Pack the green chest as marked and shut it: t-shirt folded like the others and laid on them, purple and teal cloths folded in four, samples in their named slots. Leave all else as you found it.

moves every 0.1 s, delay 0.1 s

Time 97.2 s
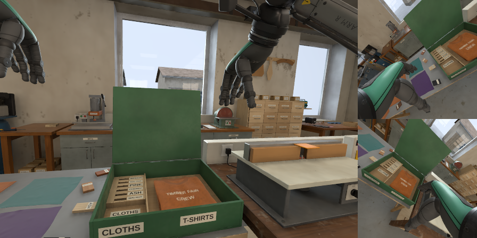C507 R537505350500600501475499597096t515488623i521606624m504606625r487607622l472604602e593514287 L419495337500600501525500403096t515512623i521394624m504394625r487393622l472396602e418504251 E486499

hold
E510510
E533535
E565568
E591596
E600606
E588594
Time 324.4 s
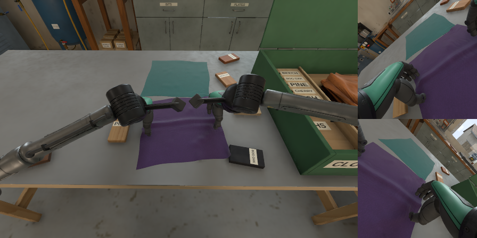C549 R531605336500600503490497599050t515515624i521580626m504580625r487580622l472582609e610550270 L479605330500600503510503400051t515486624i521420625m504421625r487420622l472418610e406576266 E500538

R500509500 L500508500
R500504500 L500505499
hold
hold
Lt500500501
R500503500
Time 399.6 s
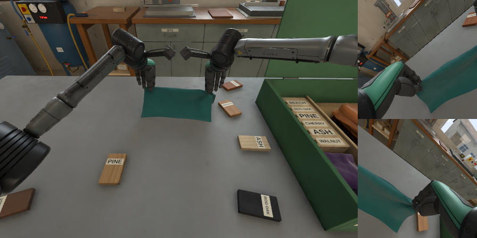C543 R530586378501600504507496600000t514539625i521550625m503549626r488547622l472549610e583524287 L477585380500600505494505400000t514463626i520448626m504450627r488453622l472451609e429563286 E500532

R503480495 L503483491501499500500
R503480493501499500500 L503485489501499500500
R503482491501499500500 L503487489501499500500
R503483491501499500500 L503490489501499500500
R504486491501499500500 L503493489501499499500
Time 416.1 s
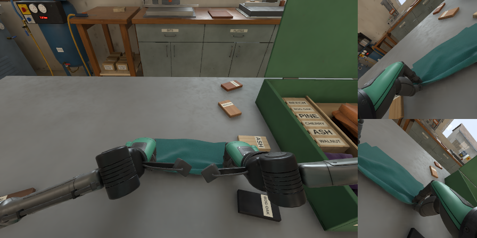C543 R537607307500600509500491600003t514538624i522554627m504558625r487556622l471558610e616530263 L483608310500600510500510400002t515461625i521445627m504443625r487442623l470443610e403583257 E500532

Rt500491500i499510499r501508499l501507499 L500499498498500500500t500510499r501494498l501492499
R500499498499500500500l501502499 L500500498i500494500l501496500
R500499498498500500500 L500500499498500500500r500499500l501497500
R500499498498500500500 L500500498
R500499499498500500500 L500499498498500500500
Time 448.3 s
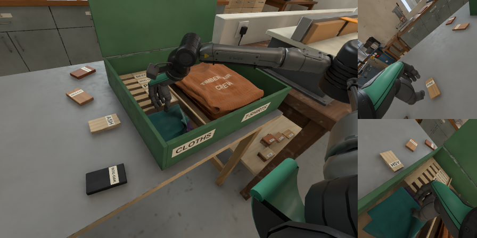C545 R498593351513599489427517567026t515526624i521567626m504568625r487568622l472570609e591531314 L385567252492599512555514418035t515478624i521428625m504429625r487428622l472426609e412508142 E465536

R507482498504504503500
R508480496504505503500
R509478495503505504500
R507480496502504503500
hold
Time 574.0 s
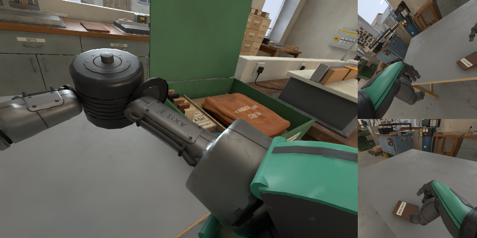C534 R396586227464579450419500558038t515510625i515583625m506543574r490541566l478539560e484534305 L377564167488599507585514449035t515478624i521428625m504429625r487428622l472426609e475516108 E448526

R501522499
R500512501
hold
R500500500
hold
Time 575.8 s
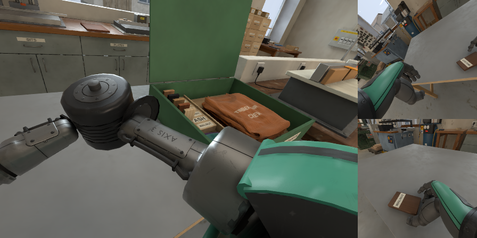C534 R395601226465579450419500558051t515502625i515592625m506543574r490541566l478539560e481543302 L377564167488599507585514449035t515478624i521428625m504429625r487428622l472426609e475516108 E448526

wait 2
Rt500502500i500498500
Rt500504500i500495500
Rt500504500
Rt500504500i500495500
Rt500504500i500495500
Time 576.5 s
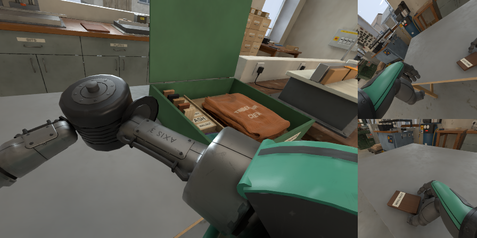C534 R395602226464579450419500558046t515505625i515588625m506543574r490541566l478539560e481543302 L377564167488599507585514449035t515478624i521428625m504429625r487428622l472426609e475516108 E448526

Rt500504500i500495500
Rt500504500i500495500
Rt500503500i500495500
Rt500503500i500495500
Rt500503500i500495500
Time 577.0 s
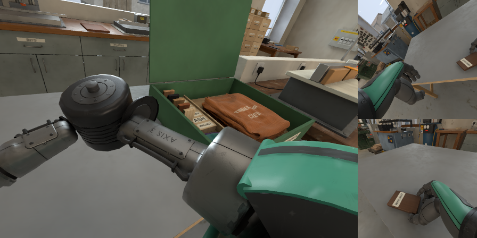C534 R395602226464579450419500558037t515510625i515581625m506543574r490541566l478539560e481543302 L377564167488599507585514449035t515478624i521428625m504429625r487428622l472426609e475516108 E448526

Rt500504500i500495500
Rt500505500i500495500
Rt501515499i502486498m500500497r500500498l501500498
Rt502525496i503477495r500500497
Rt502526495i503475494m500500497l501500497
Rt502528494i503473493m500500497r500500497
Rm500500497r500500497l500500498
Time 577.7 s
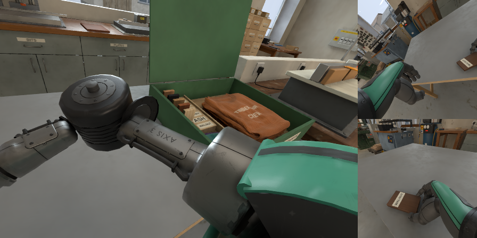C534 R395602226464579450419500558032t515513624i516577626m506543571r490540563l479539557e481543302 L377564167488599507585514449035t515478624i521428625m504429625r487428622l472426609e475516108 E448526

Rt502527495m500500497l500500498
Rm500500497r500500497l500500498
hold
R500496500m500500497r500501497l500501498
R500489500
R500477500m500500497l500501498
R500467500m500501498r499501498l500501498e502481503
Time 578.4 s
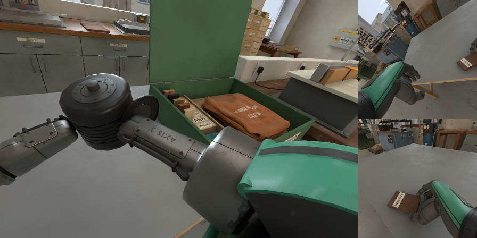C534 R395601226464579450419500558032t515513625i516577626m506543565r491541558l479540553e481543302 L377564167488599507585514449035t515478624i521428625m504429625r487428622l472426609e475516108 E448526

R501457501e503475504
R501450503e505471504
R506451511502499498500
R512457524504498497500
R520469536506497495500
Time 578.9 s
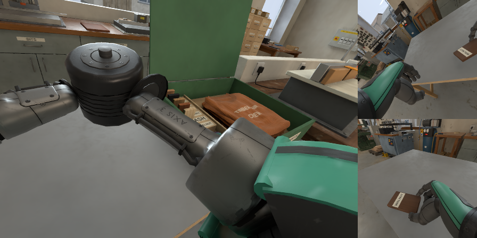C534 R396580228465580451418500558032t515513625i516577626m506544563r490542556l478541551e484530305 L377564167488599507585514449035t515478624i521428625m504429625r487428622l472426609e475516108 E448526

R523478544507496495500e531478528
R525485547508495494500
R526488547509495494500
R527490546509495494500
R528492546509495495500e537493523
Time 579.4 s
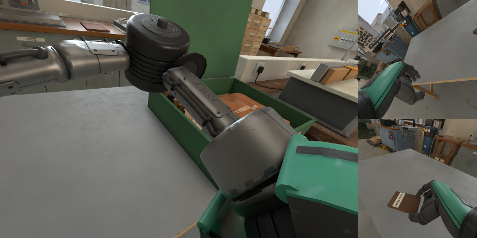C534 R407569248475588460415500552032t515513625i516577626m506544563r490542556l478541551e499521318 L377564167488599507585514449035t515478624i521428625m504429625r487428622l472426609e475516108 E448526

R529493546509495495500e539492521
R529494546509495495500t503527495i502473493m500501499r500501500e539495519
R529494545509495494500e538497515
R530495545509495494500e539499514
R531494544509495495500e541499512
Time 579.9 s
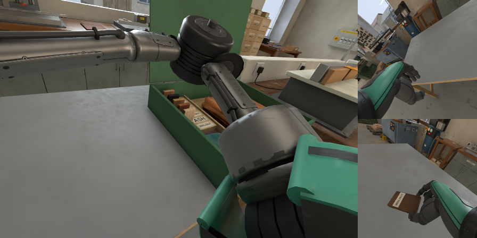C534 R422566272485595472411499545033t516513625i515577625m506545563r490542556l478541551e518519328 L377564167488599507585514449035t515478624i521428625m504429625r487428622l472426609e475516108 E448526

R532493543509495496500
R534494542510494495500
R535494540510494495500
R537493537510494495500
R539493535510494496500
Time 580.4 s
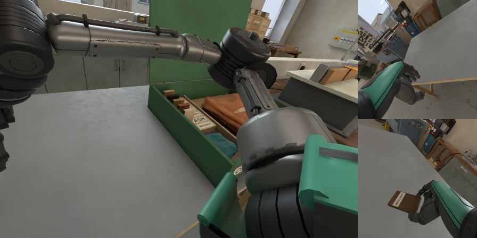C534 R438564294495599488407500536033t516513625i514577625m506545562r490543556l478541551e539520333 L377564167488599507585514449035t515478624i521428625m504429625r487428622l472426609e475516108 E448526

R540492534511493496500e546507499
R541492534511492496500
R541492534511492496500
R541491534511492497500
R540491534511491497500
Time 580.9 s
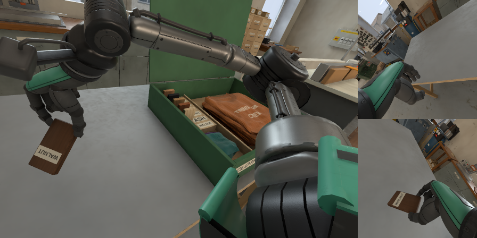C534 R459560312502600506403500525033t516513625i514577625m506545562r490543556l478541551e561525332 L377564167488599507585514449035t515478624i521428625m504429625r487428622l472426609e475516108 E448526

R540490534512490497500t501527494
R540490535512490498500
R540490535512490498500
R540490535512490499500
R540489535513489499500
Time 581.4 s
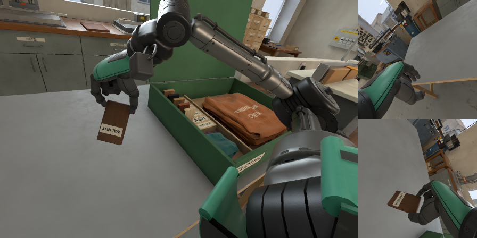C534 R479555330502596526400500509033t516513624i514577625m506545562r490543556l478541551e582536326 L377564167488599507585514449035t515478624i521428625m504429625r487428622l472426609e475516108 E448526

R540489535513489500500
R540489535513488500500t500527495e524525477
R541490535513488500500e521526478
R541490534514487501500e519525477
R541490533514486502500e517521477
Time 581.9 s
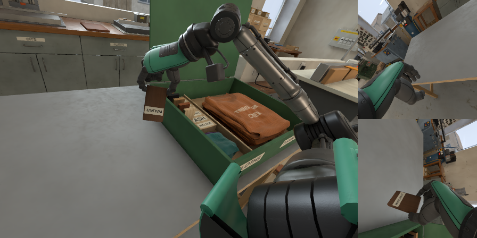C534 R499549349495588547401500490033t515513624i514577625m506545562r490543556l478541551e595548314 L377564167488599507585514449035t515478624i521428625m504429625r487428622l472426609e475516108 E448526

R540491530514486503500e514522478
R539493527513485503500e510521481
R539494524513485504500e507522482
R539495521513485504500e504520485
R538497518512485505500
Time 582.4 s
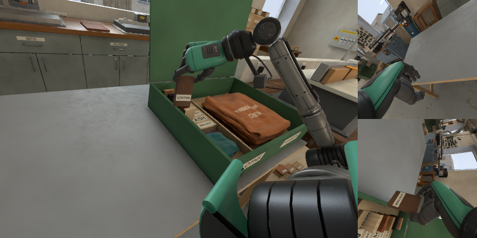C534 R519545364477575562406500465033t515513624i514577625m506545562r490543556l478541551e602559304 L377563167488599507585514449035t515478624i521428625m504429625r487428622l472426609e475516108 E448526

R536503515511485505500
R533512512510487505500
R525527509507490503500
R512542504504495502500
R503549501
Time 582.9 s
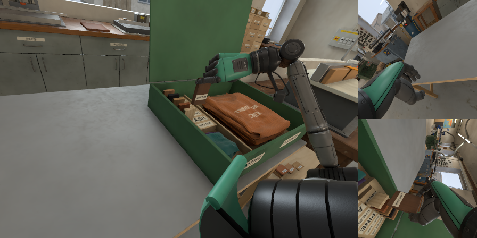C534 R535549371456560566417500445033t515513624i514577625m506545562r490543556l478541551e603568296 L377564167488599507585514449035t515478624i521428625m504429625r487428622l472426609e475516108 E448526

R499547499e506510476
R499538499
R500528499
R500517500
R500508500
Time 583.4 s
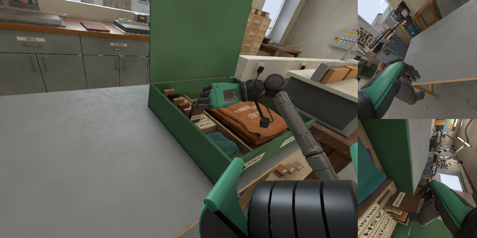C534 R536570371455559567417500444033t515513624i514577625m506545562r490543556l478541551e605573286 L377564167488599507585514449035t515478624i521428625m504429625r487428622l472426609e475516108 E448526

hold
hold
hold
R502502499500500499500
R503504499
R503506499500501499500
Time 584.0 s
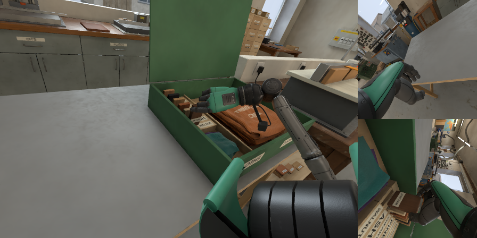C534 R536572371455560567417501444033t515513624i514577625m506545562r490543556l478541551e605574285 L377564167488599507585514449035t515478624i521428625m504429625r487428622l472426609e475516108 E448526

R501506500
R500505500
R500504500
R500503500
R500503500
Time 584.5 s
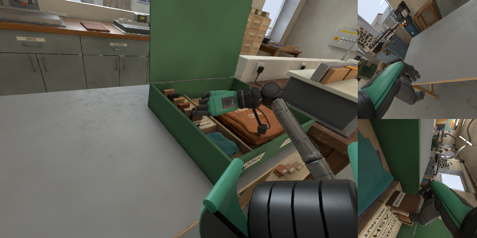C534 R537575371456560567417502444033t515513624i514577625m506545562r490543556l478541551e605574284 L377564167488599507585514449035t515478624i521428625m504429625r487428622l472426609e475516108 E448526

R500503500
R500504500
R500504500
R500503500
hold
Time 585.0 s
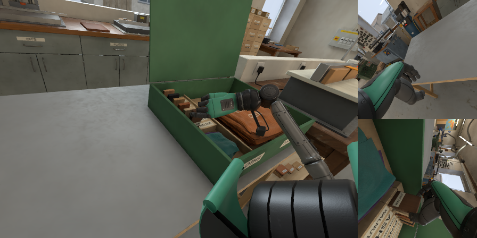C534 R537577371456560567417502444033t515513624i514577625m506545562r490543556l478541551e605575283 L377564167488599507585514449035t515478624i521428625m504429625r487428622l472426609e475516108 E448526

Rt500527495
hold
hold
R501502500
R501504500
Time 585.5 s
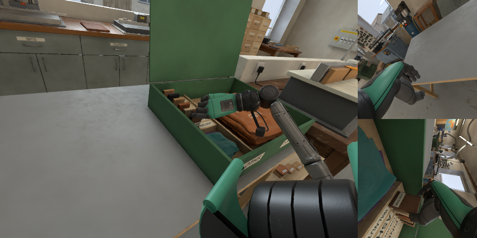C534 R537577371456560567417502444033t514513624i514577625m506545562r490543556l478541551e605575283 L377564167488599507585514449035t515478624i521428625m504429625r487428622l472426609e475516108 E448526

R500506500
R500506500
R500507500
R500507500
R500506500
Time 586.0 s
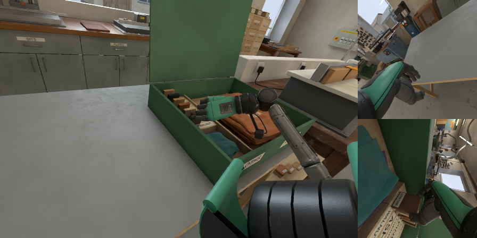C534 R537580371456560567417501444033t514513624i514577625m506545562r490543556l478541551e605575282 L377564167488599507585514449035t515478624i521428625m504429625r487428622l472426609e475516108 E448526

R500505500
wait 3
Rt501521497i503479496
Rt500507499i501493499
Rt500499500i500501500
Rt500499500i500501500
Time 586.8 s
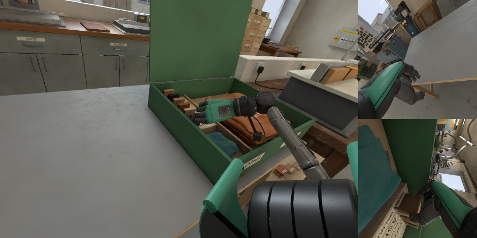C534 R537582371456560567417501444034t514512624i515578625m506545562r490543556l478541551e605576281 L377564167488599507585514449035t515478624i521428625m504429625r487428622l472426609e475516108 E448526

Rt500498500i500501500
Rt500498500i500502500
Rt500496500i500505500m500499502r500499501l500499501
Rt500498500m500499505r500499504l500499504
Rt501500500m500499506l500499503
Rm500500506r500499507l501499506
